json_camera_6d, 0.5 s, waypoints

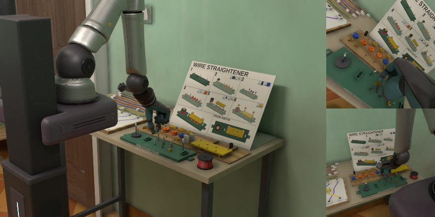R -29 80 1637, 0 95 30, 63 -23 74, 1, tips 15 35 125, 16 59 125, 7 43 69, -10 41 61, -21 40 56. Base. Camera 632, 0 -95 -30
{"arm": {"position": [-0.029, 0.080, 1.637], "rotation": [-0.777, -0.191, 0.600, 0.630, -0.231, 0.742], "gripper": 0.001, "thumb": [0.015, 0.035, 0.125], "index": [0.016, 0.059, 0.125], "middle": [0.007, 0.043, 0.069], "ring": [-0.010, 0.041, 0.061], "little": [-0.021, 0.040, 0.056]}, "base": [0.000, 0.000, 0.000]}

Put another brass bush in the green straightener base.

{"arm": {"position": [-0.030, 0.088, 1.632], "rotation": [-0.767, -0.192, 0.613, 0.642, -0.223, 0.733], "gripper": 0.000, "thumb": [0.015, 0.040, 0.124], "index": [0.017, 0.055, 0.124], "middle": [0.007, 0.043, 0.069], "ring": [-0.010, 0.042, 0.061], "little": [-0.021, 0.040, 0.055]}, "base": [0.000, 0.000, 0.000]}
